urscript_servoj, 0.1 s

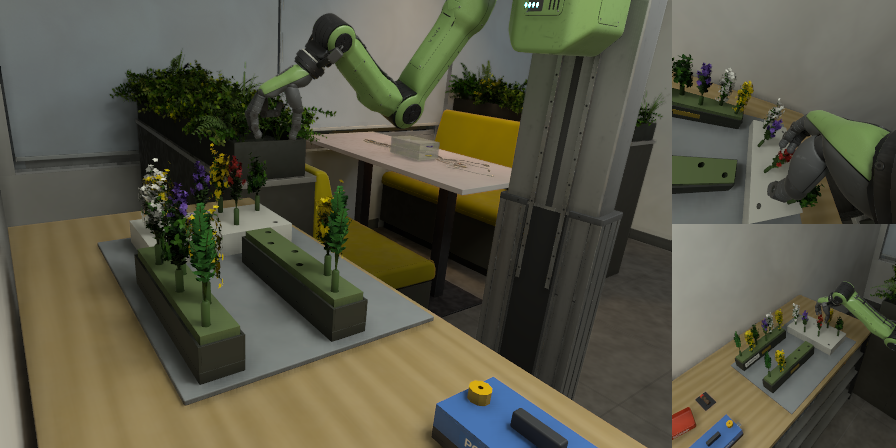R joints 15 22 113 -95 35, 524 -313 273, 3 -2 -100, 83 -56 3, 53, tips 15 13 125, 24 81 125, 6 81 125, -10 40 66. Torso joints 927. Base. Camera 1087 530 439, -62 -71 -33, -76 64 6
servoj([0.2556, 0.3754, 1.9655, -1.6537, 0.6037])
rq_move(113)
set_thumb([0.015, 0.013, 0.125])
set_index([0.024, 0.081, 0.125])
set_middle([0.006, 0.081, 0.125])
set_ring([-0.010, 0.040, 0.066])
set_torso([0.927])
set_base([0.000, 0.000, 0.0000])

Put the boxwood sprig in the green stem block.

servoj([0.2515, 0.4477, 1.9399, -1.6939, 0.7401])
set_middle([0.006, 0.081, 0.126])
set_base([0.000, 0.000, 0.0001])
